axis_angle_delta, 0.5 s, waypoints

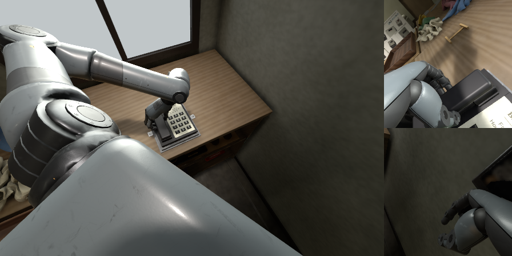R 300 -520 193, 0 0 -100, 100 0 0, 7, tips 17 30 124, 25 63 125, 6 44 75, -13 40 67. L 320 361 73, 0 0 -100, 86 -51 0, 38, tips 16 -19 123, 26 -74 124, 6 -74 124, -15 -74 121. Base. Head 34 60. Camera 105 38 629, 41 28 -87, 56 -83 0

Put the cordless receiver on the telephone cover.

right position: 0.0 0.0 0.0; gripper: 0.8; thumb: 0.0 0.0 0.0; index: 0.0 0.1 0.0; middle: 0.0 0.0 0.0; ring: 0.0 0.0 0.0
left position: -0.1 -0.1 0.0; rotation: -0.43 -0.90 0.03 0.1; gripper: 4.9; thumb: 0.0 0.7 0.0; index: 0.1 -0.6 0.0; middle: 0.0 -0.6 0.0; ring: -0.1 -0.6 0.0
base: 0.0 0.0 0.0
